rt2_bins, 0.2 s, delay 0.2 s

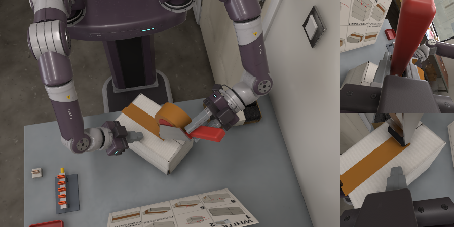R 496 -17 182, -16 74 -66, 98 22 0, 0. L 570 139 334, 39 -85 -34, -55 -51 66, 26. Base. Camera 895 4 1205, -41 9 -91, 18 98 1

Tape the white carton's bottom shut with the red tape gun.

0 122 132 134 128 128 128 255 143 143 124 123 134 127 254 128 128 128
